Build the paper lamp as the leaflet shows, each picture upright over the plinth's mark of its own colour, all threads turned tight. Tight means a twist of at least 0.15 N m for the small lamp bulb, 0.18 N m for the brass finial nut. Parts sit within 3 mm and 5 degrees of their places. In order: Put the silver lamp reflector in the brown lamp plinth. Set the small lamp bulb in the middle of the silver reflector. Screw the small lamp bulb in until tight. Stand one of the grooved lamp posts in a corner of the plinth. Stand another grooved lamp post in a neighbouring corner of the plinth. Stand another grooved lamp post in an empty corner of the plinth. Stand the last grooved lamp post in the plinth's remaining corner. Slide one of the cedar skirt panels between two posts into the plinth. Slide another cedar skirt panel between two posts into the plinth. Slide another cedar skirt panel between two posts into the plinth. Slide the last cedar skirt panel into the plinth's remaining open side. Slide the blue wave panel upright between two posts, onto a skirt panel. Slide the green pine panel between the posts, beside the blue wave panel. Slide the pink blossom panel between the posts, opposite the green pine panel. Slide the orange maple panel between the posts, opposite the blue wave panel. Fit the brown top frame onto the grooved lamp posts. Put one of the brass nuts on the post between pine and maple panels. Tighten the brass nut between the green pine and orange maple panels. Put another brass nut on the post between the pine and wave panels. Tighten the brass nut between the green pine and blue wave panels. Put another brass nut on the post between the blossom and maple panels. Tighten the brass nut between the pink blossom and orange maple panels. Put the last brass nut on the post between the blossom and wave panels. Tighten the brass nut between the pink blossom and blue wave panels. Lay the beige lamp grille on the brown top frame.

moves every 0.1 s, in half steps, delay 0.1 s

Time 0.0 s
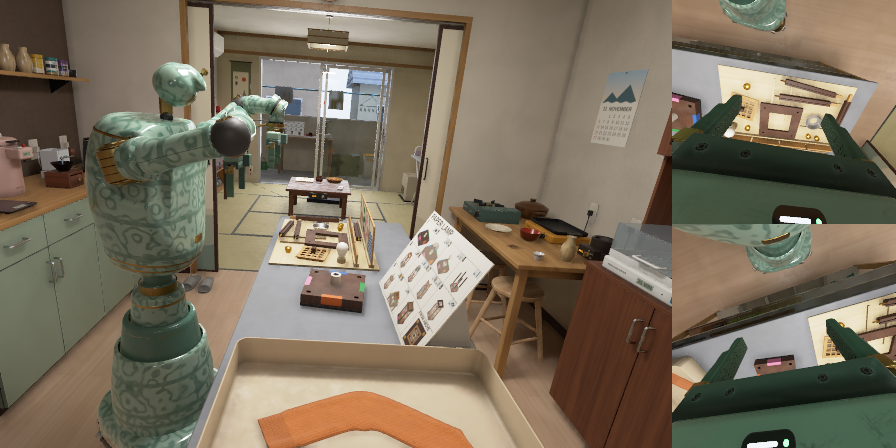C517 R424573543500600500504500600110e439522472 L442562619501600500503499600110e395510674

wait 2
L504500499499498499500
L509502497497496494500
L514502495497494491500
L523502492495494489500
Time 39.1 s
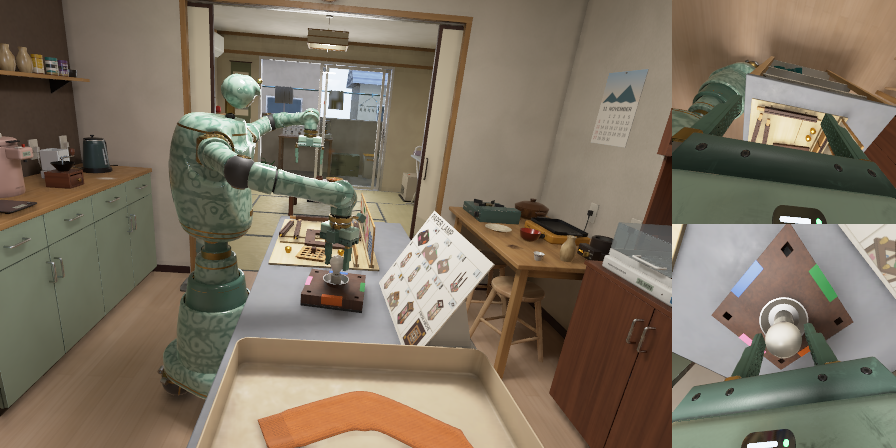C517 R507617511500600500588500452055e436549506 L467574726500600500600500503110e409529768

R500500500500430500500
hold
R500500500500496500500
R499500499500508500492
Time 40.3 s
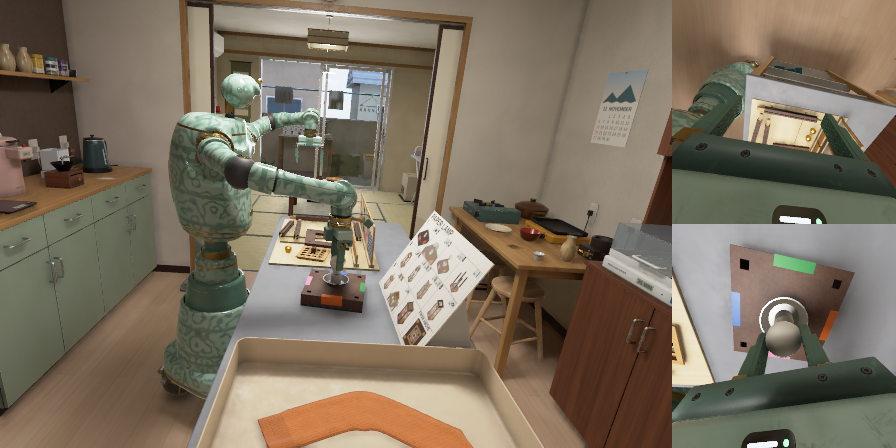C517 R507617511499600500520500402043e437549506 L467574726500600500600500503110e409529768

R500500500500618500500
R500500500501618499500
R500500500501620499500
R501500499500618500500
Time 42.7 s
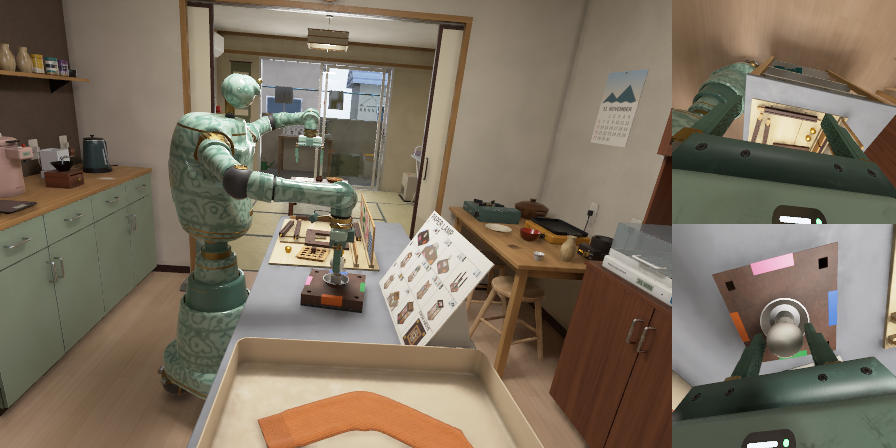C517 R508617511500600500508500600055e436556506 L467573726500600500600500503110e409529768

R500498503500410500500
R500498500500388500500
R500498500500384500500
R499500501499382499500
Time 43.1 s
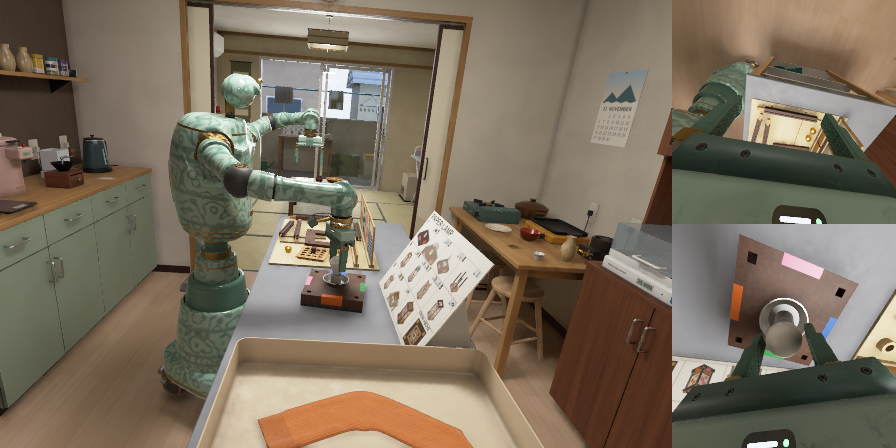C517 R508618511500600500447500585055e436555506 L467573726500600500600500503110e409529768

R499500501499382499500
R497500500499382501500
R499498499499382501500
R500498500500382500500
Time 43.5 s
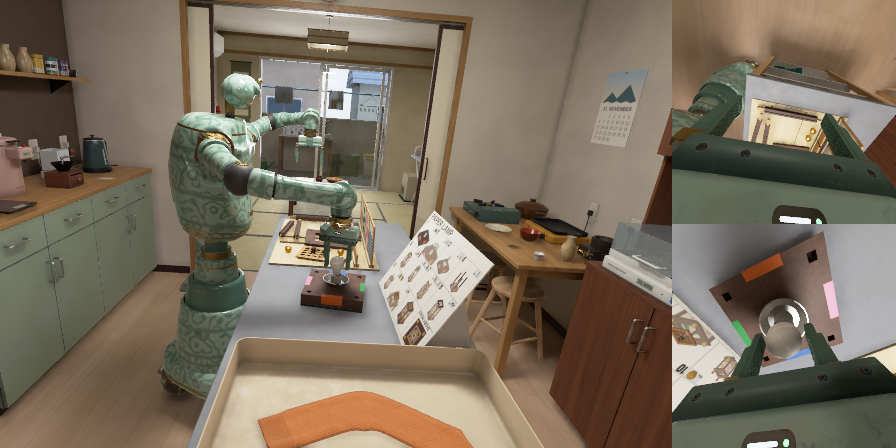C517 R507618512500600500401500515055e436554506 L467573726500600500600500503110e409529768

R499498501500382500500
R497498500500380500500
R499500499500382500500
R499500499500380500500
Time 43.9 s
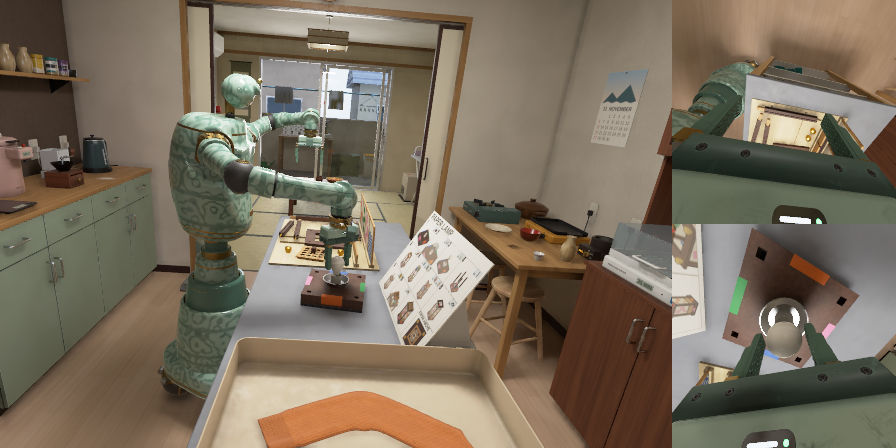C517 R507617512500600500424500436055e436552506 L467573726500600500600500503110e409529768

R500500500500380500500
R499498499500382500500
R500498500500384500500
R499498499500382500500
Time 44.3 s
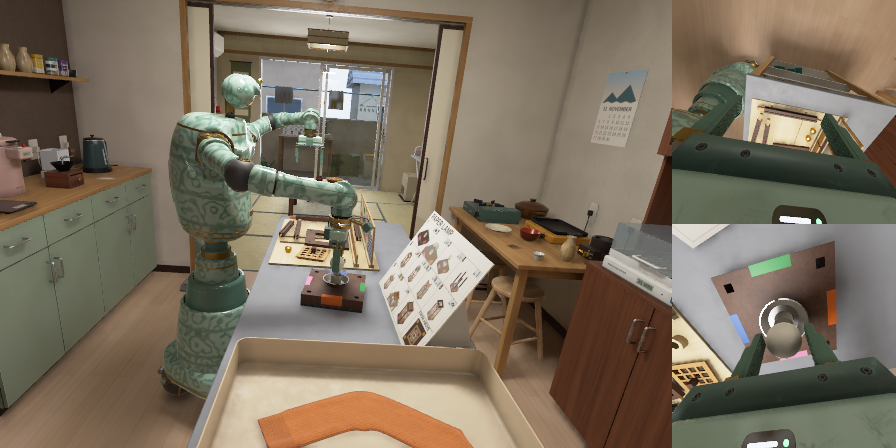C517 R507617511500600500499500400055e437551506 L467573726500600500600500503110e409529768

R500498500500382500500e500486500
R500500500500382500500
R500500500500382500500
R500498500500382500500
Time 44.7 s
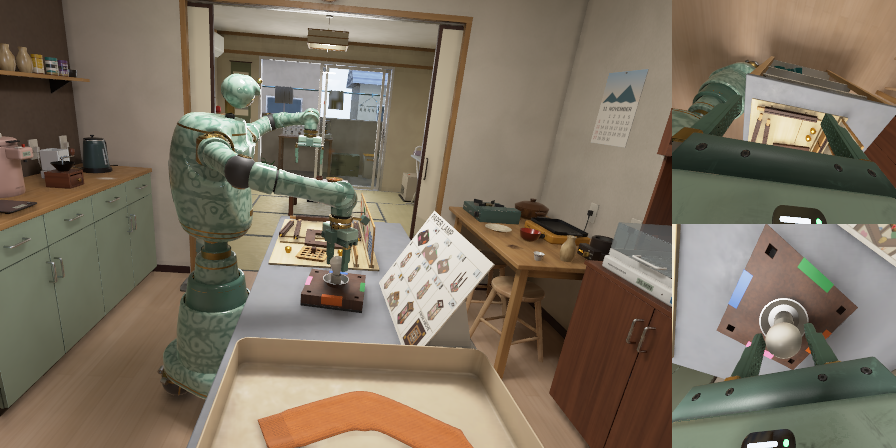C517 R507618511500600499575500434055e437549506 L467574726500600500600500503110e409529768

R500498500500390500483
R499500499500430500500
R499500499500472500500
hold
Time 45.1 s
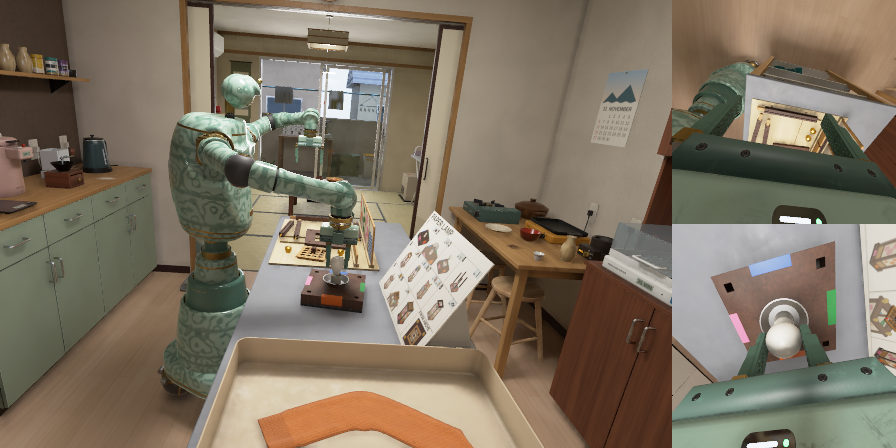C517 R507617511500600499600500491043e437548506 L467573726500600500600500503110e409529768

R500500500500508500491
R500500500500548500500
R500500500500590500500
R500500500500612500500
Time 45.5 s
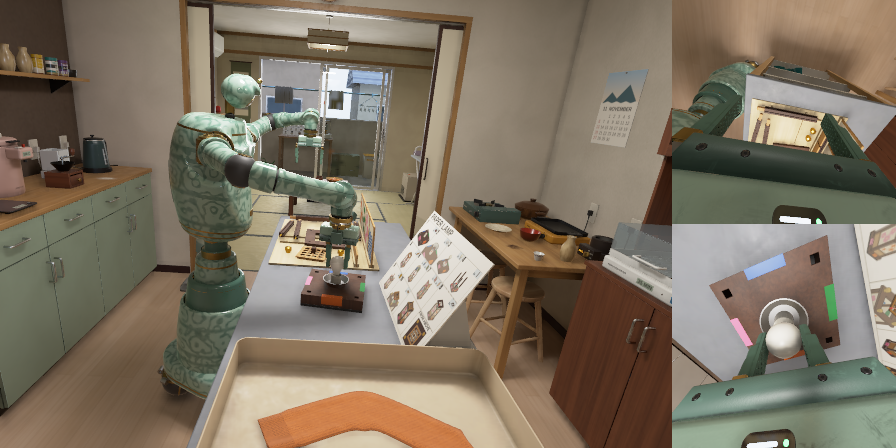C517 R507617511500600499595500470043e437548506 L467573726500600500600500503110e409529768

R499500499501614499500
R500500500501616499500
R500500500500616500500
R500500500500616500500
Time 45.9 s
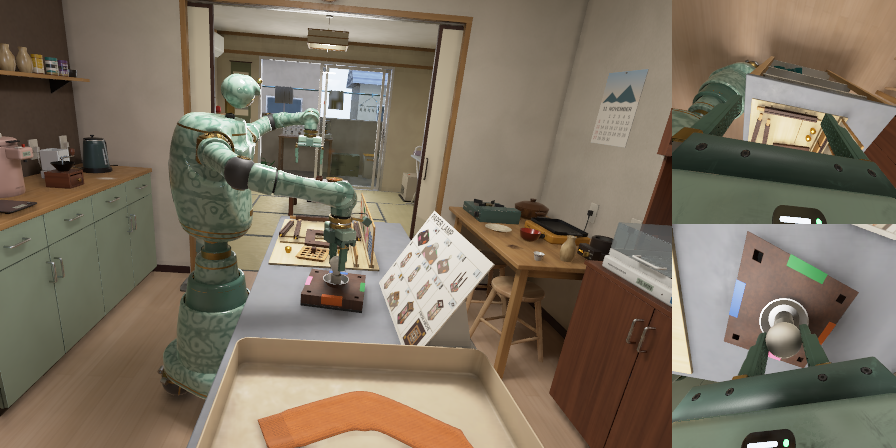C517 R507618511500600500542500409043e437550506 L467573726500600500600500503110e409529768

R499500501501616499500
R499500501501616499500
R500500500501614499500e503500500
R500500500501614499500
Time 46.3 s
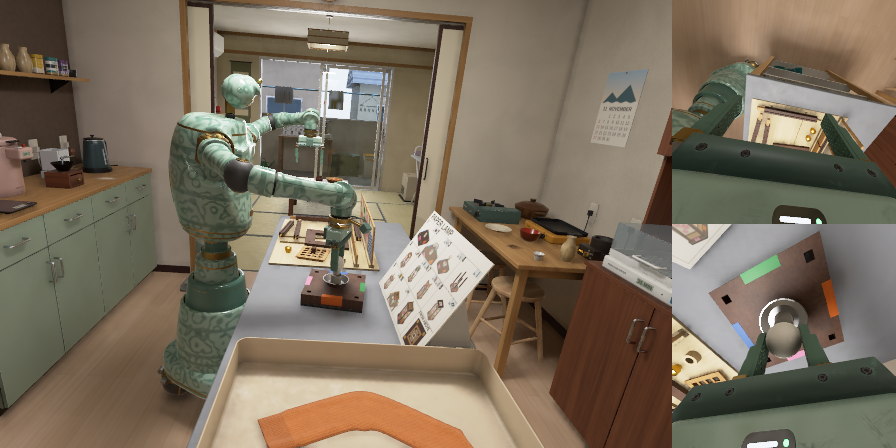C517 R507618511500600499461499408043e436551506 L467573726500600500600500503110e409529768

R500500500501616499500
R500500500501616499500
R501500501501616499500
R501500501501616499500
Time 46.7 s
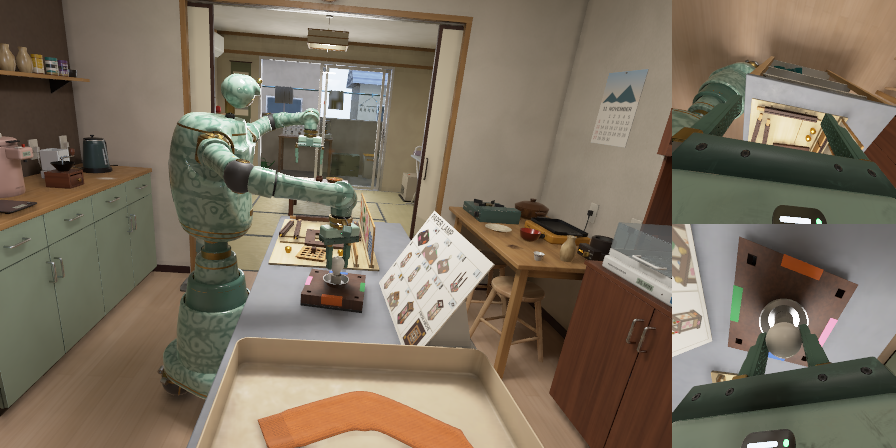C517 R507618511500600499406500467043e436552506 L467574726500600500600500503110e409529768

R501500501501612499500
R501500501501594499500
R501500501501572499500
R500500500500560497500
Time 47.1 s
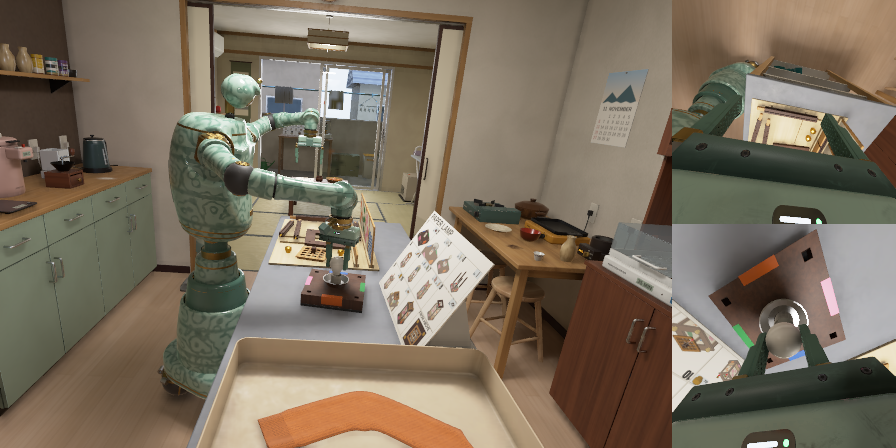C517 R507618511499600499408500538043e436554507 L467573726500600500600500503110e409529768

R500500500500558497500
R500500500500556497500
R501500501499552499500
R501500501499534499500
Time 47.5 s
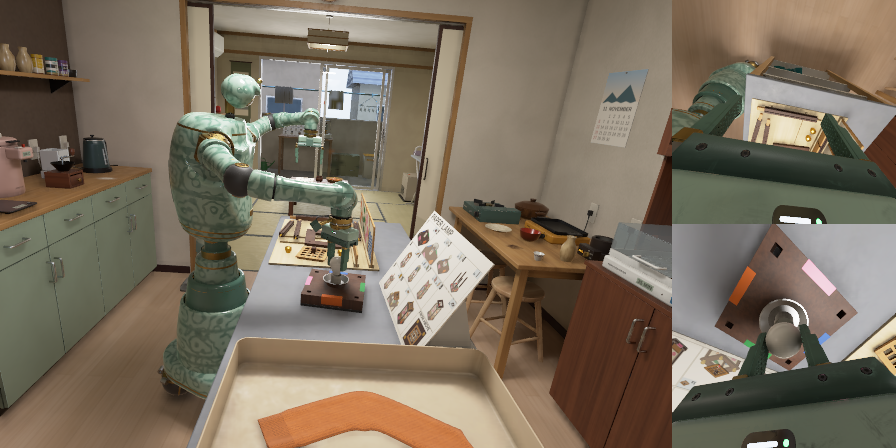C517 R507618511500600500431500572043e436555506 L467573726500600500600500503110e409529768

R501500501499514499500
hold
hold
R503500500499518499500
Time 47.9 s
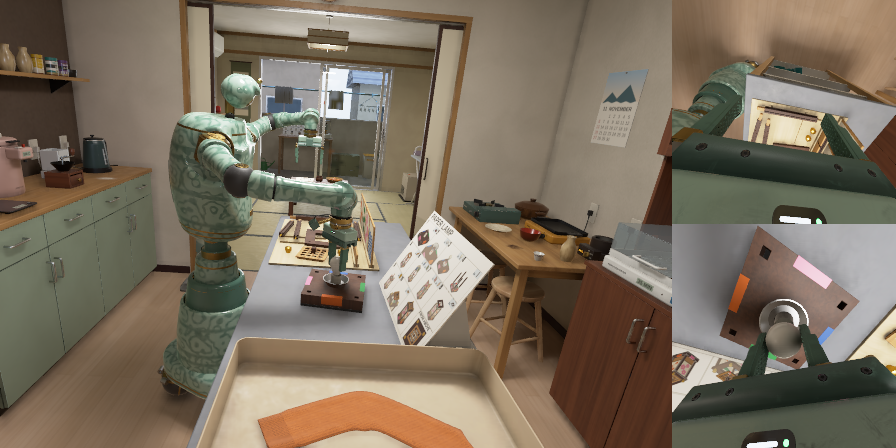C517 R507618511500600500439500579043e436555507 L467573726500600500600500503110e409529768

R503500500499532499500
R503500500499526499500
hold
hold
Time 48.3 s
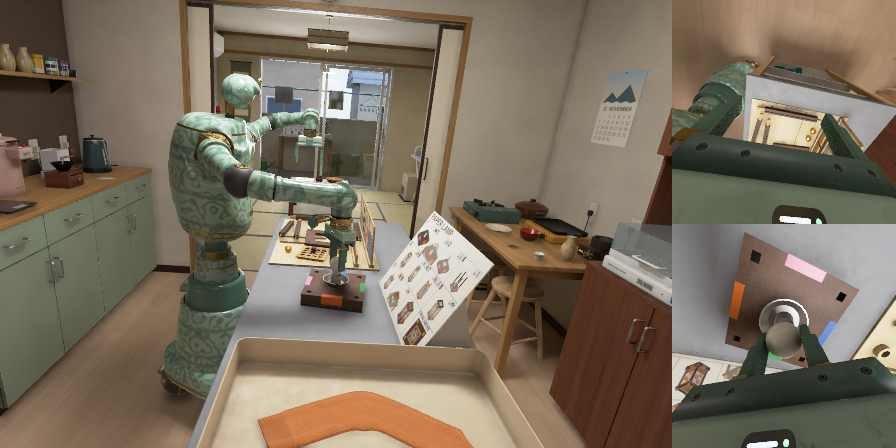C517 R507618511500600500452500588043e436555507 L467573726500600500600500503110e409529768

R500500500500500500500
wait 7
R500500500500500500519 L501500499500502500460
L506504492501514499460
L513510485500530497460
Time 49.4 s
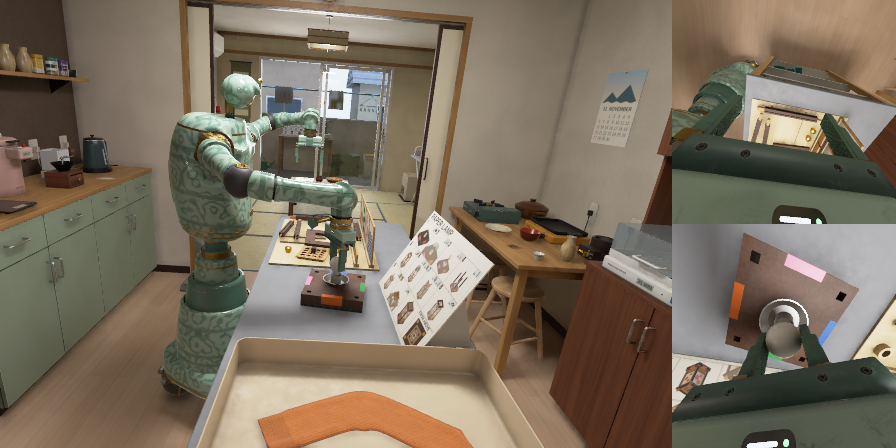C517 R507618511500600500452500588044e436555507 L467574726500600500600500503095e409529768

R500496500500498500500 L523518472500554494460
R500492500499494499500 L532524464502574493460
R500476500499480499500 L538528456505588490470
R499458501500464500500 L541530453506594489500e543480479
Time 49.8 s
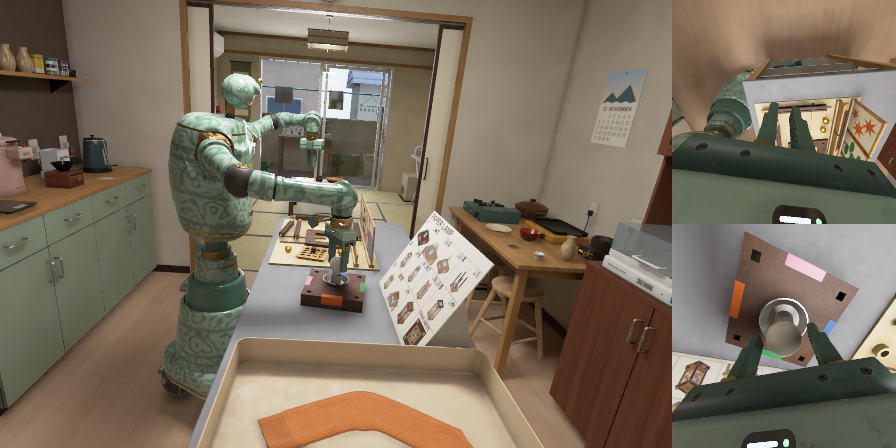C517 R508617512500600499450500587062e436555507 L472577721503600500595497468015e414527766

R490436510500454500500 L541532450506598489500
R477424522500452500500 L542532452506596489500
R458422540500460500500 L542530452509596489500
R441428556500468500500 L541530453510596490500
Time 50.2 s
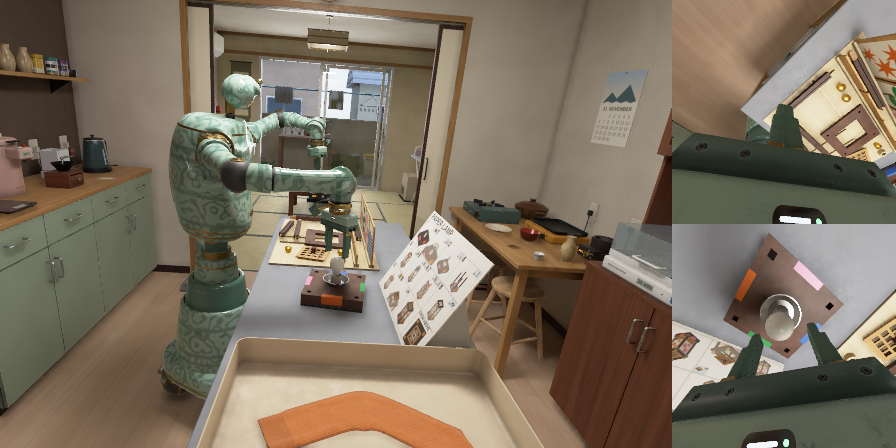C517 R506605514501600499427501568062e434550505 L481584710510600501552496415000e424524761

R429430567501474501500 L542530452512596489500
R425432572501474501500 L542532452513596488500e546492467
R424432574501474501500 L542532452514596489500e548488460
R424434574501474501500 L542530452517594489500
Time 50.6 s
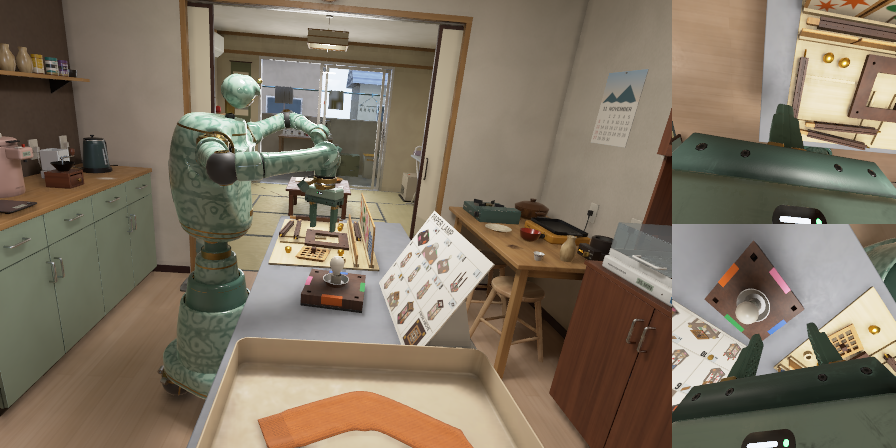C517 R492591527501600499414501551062e425545500 L490591700516599501485503401000e435522754

R426436570501476501500 L542530452517594489500
R432440565501478501500 L544530453520594489500
R448456550500484503500 L544532453523594489500
R465470533500488503500 L544532450523594489500
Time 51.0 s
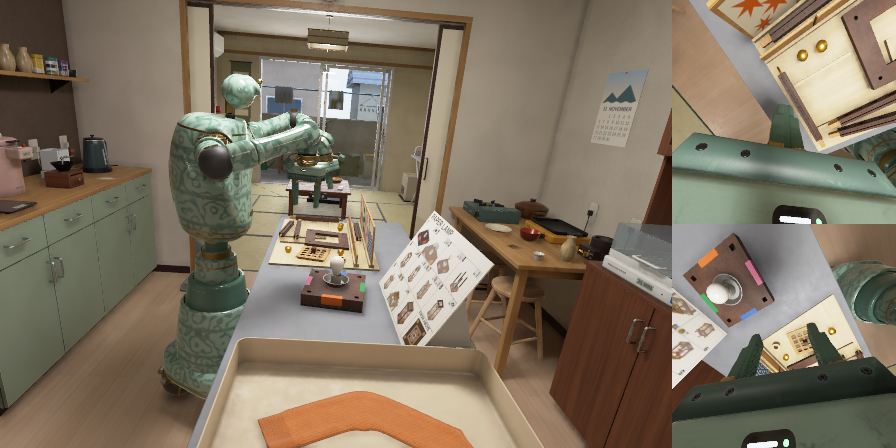C517 R478578541502600500406502535062e422542499 L498597690523597501428518433000e445521745

R483486517 L544530450524594491500
L544530450526594489500
L544530453529592489500e537500443
L544530453530592488500e534498440
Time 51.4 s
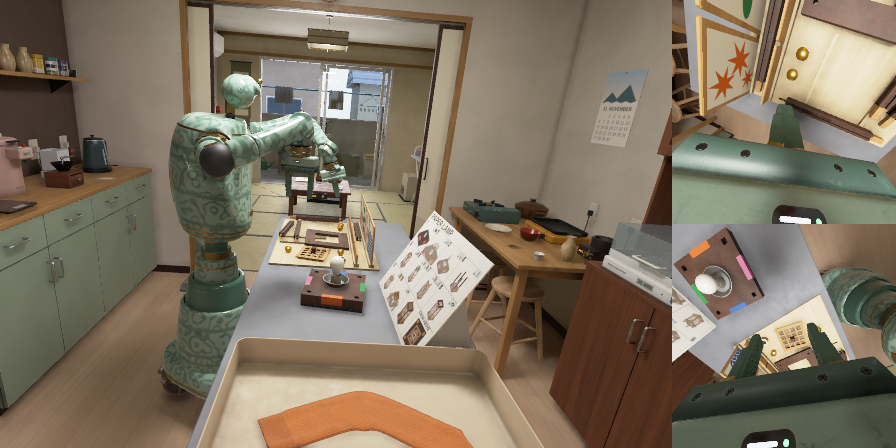C517 R473574546501600500405501530062e422541499 L508604680529596501404529497000e454522734

L542530452531592490500
L541532453533590491500
L544530453534590490500e530520444
L544530453534590490500e525528448
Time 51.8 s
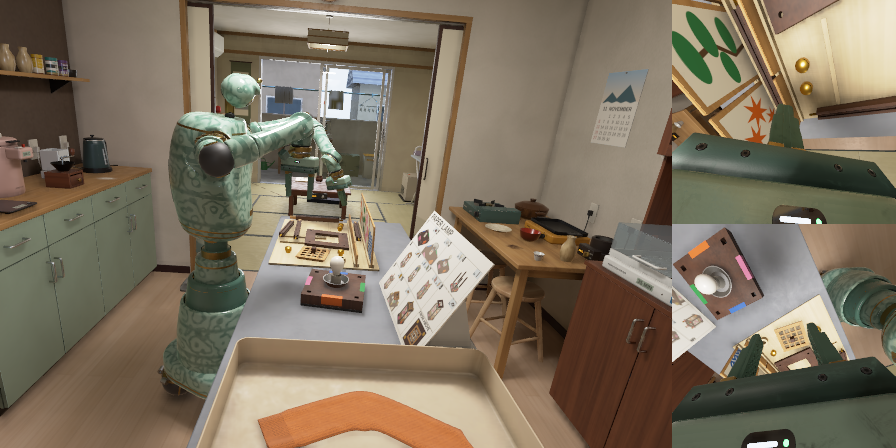C517 R473574546501600500405501530062e422541499 L516611670535593501427527562000e461523721

R499498501 L541528456536586491500e524528444
L538526459536578491500e518528452
L529518467526560492500e515528464
L519512476517540495500e508518479
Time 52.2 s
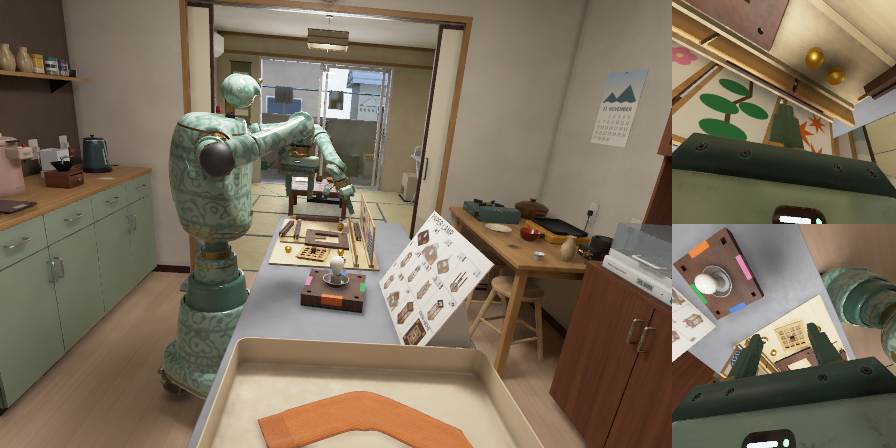C517 R473574546501600500405501530062e422541499 L525617661541591502479508597000e466529710

L512504489510522496500e505510487
hold
hold
hold
